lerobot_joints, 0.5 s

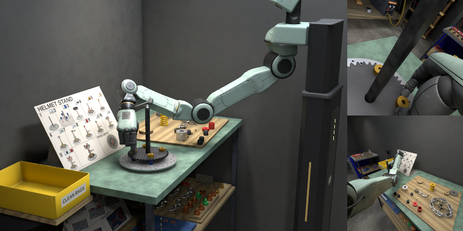R joints -41 55 61 41 -105 -59, 504 542 65, -10 -1 -100, -44 90 4, 7, tips 19 38 148, 22 76 149, 8 52 79, -13 49 70. Torso joints 507. Camera -607 2163 763, 48 -84 -27, -87 -49 0
{"j1.pos": -40.5, "j2.pos": 55.4, "j3.pos": 60.6, "j4.pos": 40.6, "j5.pos": -105.0, "j6.pos": -59.3, "grip.pos": 6, "thumb_x.pos": 18.9, "thumb_y.pos": 38.0, "thumb_z.pos": 147.9, "index_x.pos": 22.0, "index_y.pos": 76.2, "index_z.pos": 149.1, "middle_x.pos": 8.1, "middle_y.pos": 52.3, "middle_z.pos": 79.1, "ring_x.pos": -13.4, "ring_y.pos": 49.5, "ring_z.pos": 70.1, "t1.pos": 506.6}

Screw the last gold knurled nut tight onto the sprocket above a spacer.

{"j1.pos": -41.5, "j2.pos": 46.4, "j3.pos": 79.4, "j4.pos": 32.0, "j5.pos": -99.2, "j6.pos": -35.0, "grip.pos": 0, "thumb_x.pos": 18.0, "thumb_y.pos": 37.9, "thumb_z.pos": 148.0, "index_x.pos": 22.0, "index_y.pos": 77.2, "index_z.pos": 149.2, "middle_x.pos": 8.1, "middle_y.pos": 52.1, "middle_z.pos": 77.4, "ring_x.pos": -13.4, "ring_y.pos": 49.4, "ring_z.pos": 69.4, "t1.pos": 506.7}
